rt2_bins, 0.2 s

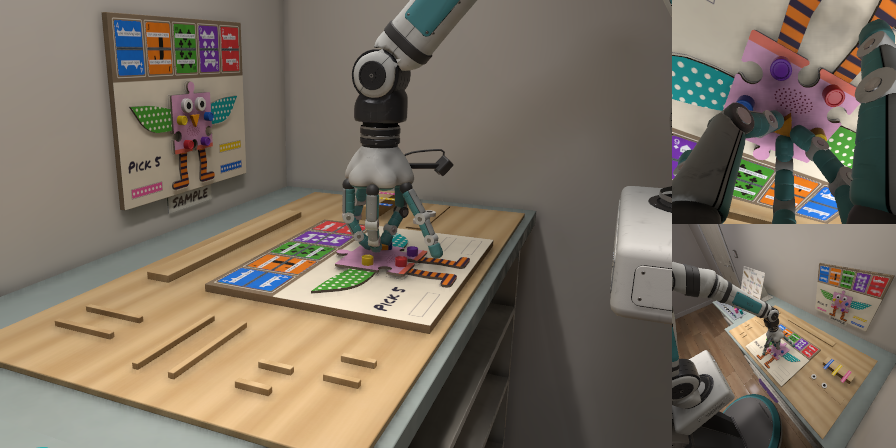R 501 2 54, 0 0 -100, 45 89 0, 11, tips 0 -14 146, 94 -30 143, 9 10 146, -7 11 146, -96 -31 142. Base. Camera 174 867 336, 40 -88 -27, -91 -42 0

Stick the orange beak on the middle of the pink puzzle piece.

0 129 129 123 127 130 128 255 128 128 128 128 128 128 128 128 128 128 128 128 128 128 128 128 128 128
